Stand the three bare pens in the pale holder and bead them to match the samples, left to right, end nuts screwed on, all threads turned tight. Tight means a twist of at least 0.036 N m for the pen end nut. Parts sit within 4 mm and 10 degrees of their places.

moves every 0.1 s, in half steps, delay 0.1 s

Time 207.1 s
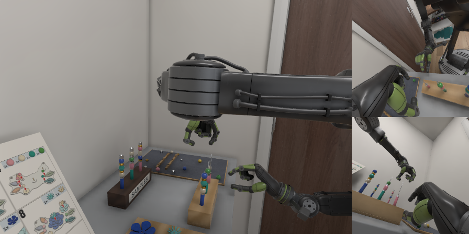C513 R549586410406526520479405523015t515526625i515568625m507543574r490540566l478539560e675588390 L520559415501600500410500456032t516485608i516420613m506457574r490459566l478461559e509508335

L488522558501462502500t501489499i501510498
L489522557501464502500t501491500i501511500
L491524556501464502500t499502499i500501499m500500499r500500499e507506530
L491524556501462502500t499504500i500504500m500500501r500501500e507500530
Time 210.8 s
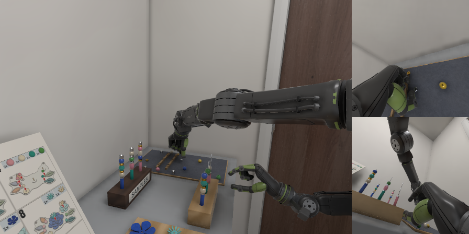C513 R549586410406526520479405523015t515526625i515568625m507543574r490540566l478539560e674587390 L506593473500600500522500403010t517471606i518435608m506457574r490460566l479461560e538525383

L504520495
L504512492
L503504493
hold
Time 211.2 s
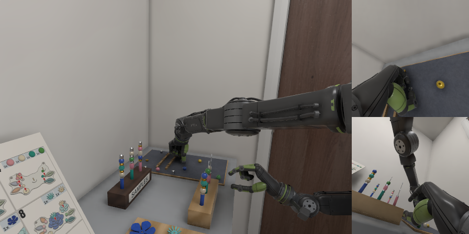C513 R549586410406526520479405523015t515526625i515568625m507543574r490540566l478539560e674587390 L507600474500600500522500403010t517471606i518435607m506457574r490460566l479461560e544530386

hold
L502498496t500495500i500504501
L502494499
Li500504501
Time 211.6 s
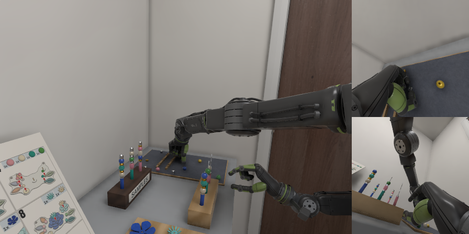C513 R549586410406526520479405523015t515526625i515568625m507543574r490540566l478539560e674587390 L507600474500600500522500403009t517470606i518436607m506457574r490460566l479461560e545530386

L503494498i500505500
Lt500499500i501505500
Lt500499500i501505500
Lt500498500i501505500
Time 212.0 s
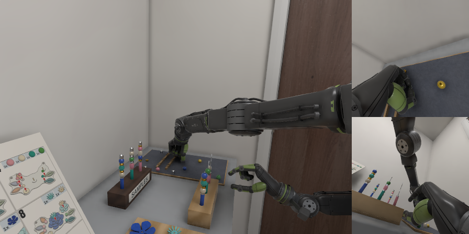C513 R549586410406526520479405523015t515526625i515568625m507543574r490540566l478539560e674587390 L507599474500600500522500403002t517466606i518442608m506457574r490460566l479461560e547530388

Lt500500499i500501499m500500499r500500499
Lt500497498i500503497m500500497r500500497l501500498
Ll501500497e494498495
L503492498t501496499i501504498m500500497r500500497
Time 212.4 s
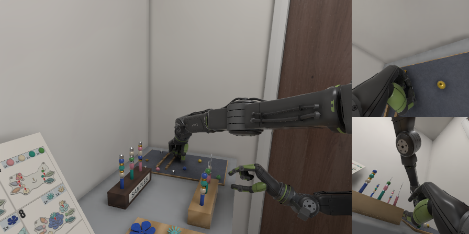C513 R549586410406526520479405523015t515526625i515568625m507543574r490540566l478539560e674587390 L507599474500600500522500403001t517466606i519443608m506457573r490460565l479461559e547530388

L502484496m500500497r500500497l501500497
L505474496m500500497r500500497
L503468490500502500500m500500497r500500497l500500498
L506466478500512500500t500496498m500500497r500500497l500500498
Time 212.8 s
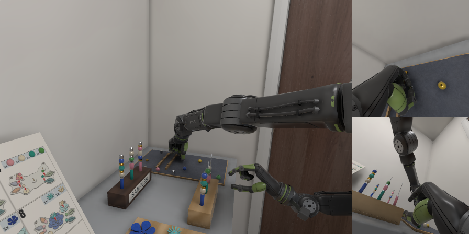C513 R549586410406526520479405523015t515526625i515568625m507543574r490540566l478539560e675588390 L507597474500600500522500403001t518466606i519443608m507456569r490460562l479461556e541527385

L510466463500524500500
L512464452500532500500m500500497r500499498l500499498
L516460447500536500500
L517458445500538500500
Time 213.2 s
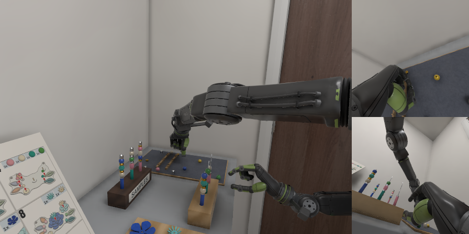C513 R549586410406526520479405523015t515526625i515568625m507543574r490540566l478539560e675588390 L508590468499600500507500400001t518466606i519443608m507456566r491460559l479461553e528519375

L516458447499538498500m500499499r499499499l500499499
L516458447499538498500
L517460445499538498500
L516462444499538498500
